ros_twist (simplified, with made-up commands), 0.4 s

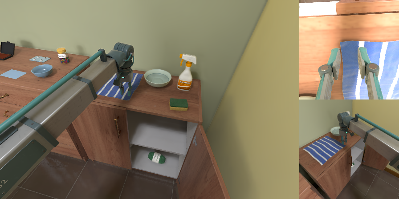R 774 -150 862, 0 3 -100, 2 100 3, 28. Base. Camera 180 -399 1360, 74 14 -65, 22 -98 3

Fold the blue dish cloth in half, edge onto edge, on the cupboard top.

twist: {linear: {x: 0.010, y: -0.002, z: -0.028}, angular: {x: 0.00, y: 0.00, z: 0.00}}
gripper: {position: 0.028}
cmd_vel: {linear: {x: 0.000, y: 0.000}, angular: {z: 0.000}}
